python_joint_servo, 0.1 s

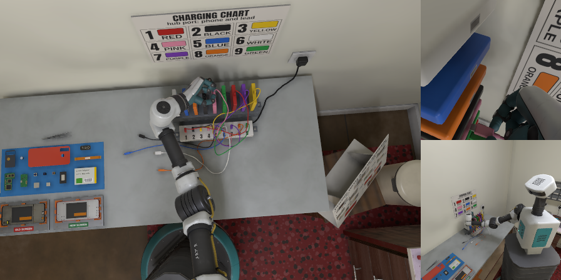R joints 39 25 43 -51 -79 17, 447 -634 1011, -67 -61 -43, 67 -74 -1, 0, tips 17 37 106, 18 58 107, 6 45 63, -10 43 56, -22 42 51. Torso joints 430. Base. Camera 206 -383 2091, 13 -11 -99, -69 -72 -1
arm.servo_j([0.674, 0.431, 0.756, -0.891, -1.379, 0.295])
arm.gripper.move(0.000)
arm.move_thumb(0.017, 0.037, 0.106)
arm.move_index(0.018, 0.058, 0.107)
arm.move_middle(0.006, 0.045, 0.063)
arm.move_ring(-0.010, 0.043, 0.056)
arm.move_little(-0.022, 0.042, 0.051)
torso.move(0.430)
base.move(0.000, 0.000, 0.000)

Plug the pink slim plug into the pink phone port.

arm.servo_j([0.674, 0.431, 0.755, -0.891, -1.379, 0.295])
arm.move_thumb(0.019, 0.051, 0.097)
arm.move_index(0.021, 0.045, 0.099)
arm.move_little(-0.021, 0.042, 0.051)
